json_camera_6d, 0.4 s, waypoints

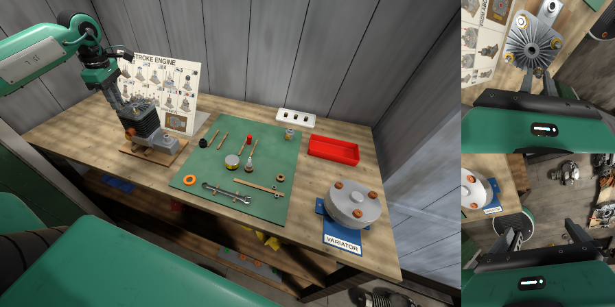R 521 142 269, 0 69 73, 93 27 -26, 110. L -373 -166 611, 0 69 72, -3 72 -69, 22. Base. Head 22 46. Camera 547, 0 -69 -73
{"right": {"position": [0.521, 0.142, 0.269], "rotation": [0.372, -0.673, 0.639, 0.928, 0.270, -0.256], "gripper": 0.110}, "left": {"position": [-0.373, -0.166, 0.611], "rotation": [0.999, 0.026, -0.023, -0.035, 0.723, -0.690], "gripper": 0.022}, "base": [0.000, 0.000, 0.000], "head": [0.381, 0.810]}

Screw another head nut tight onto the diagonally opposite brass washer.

{"right": {"position": [0.521, 0.142, 0.269], "rotation": [0.372, -0.674, 0.638, 0.928, 0.271, -0.256], "gripper": 0.110}, "left": {"position": [-0.373, -0.167, 0.611], "rotation": [0.649, -0.552, 0.523, 0.760, 0.472, -0.446], "gripper": 0.022}, "base": [0.000, 0.000, 0.000], "head": [0.379, 0.810]}
